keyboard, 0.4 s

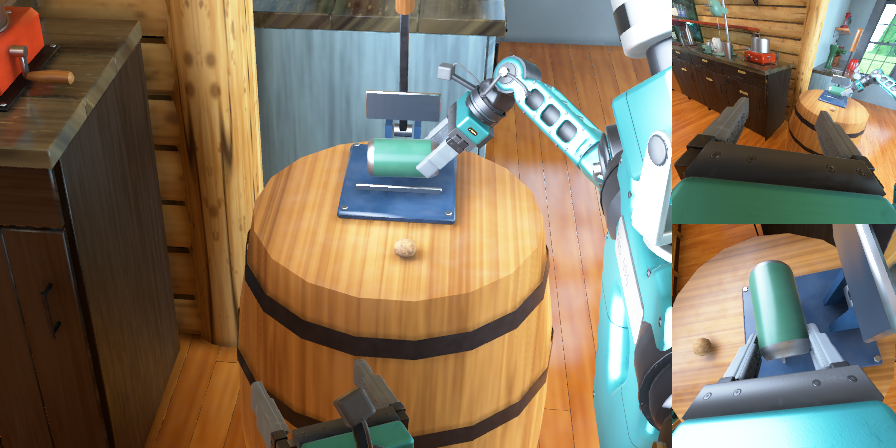R 150 860 1457, -66 75 7, 11 0 99, 64. L -28 659 685, -37 7 92, 93 7 37, 94. Camera 943, 0 57 83, 100 1 0

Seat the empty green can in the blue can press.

R> d4 f1 w2 x3
